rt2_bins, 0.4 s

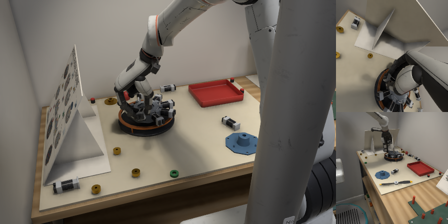R 626 168 102, 4 -23 -97, 41 89 -19, 18, tips 21 46 176, 34 86 178, 9 85 177, -15 61 79, -32 59 72. Base. Camera -245 325 628, 82 -24 -52, -29 -96 -2

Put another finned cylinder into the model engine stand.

0 130 131 128 134 127 130 248 128 128 128 128 128 128 128 128 128 128 128 128 128 128 128 128 128 128
